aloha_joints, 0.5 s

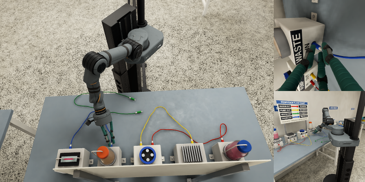R joints 62 25 56 116 -49 -48 -106, 335 -575 58, 61 -38 -70, -79 -25 -56, 22. Torso joints 935. Base. Camera 668 -635 1122, -37 35 -86, 74 67 -5
[1.075, 0.431, 0.972, 2.022, -0.861, -0.839, -1.848, 0.17, 0.935, 0.000, 0.000, 0.000]

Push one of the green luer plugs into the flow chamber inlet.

[1.079, 0.399, 0.827, 2.097, -0.972, -0.675, -1.855, 0.17, 0.935, 0.000, 0.000, 0.000]
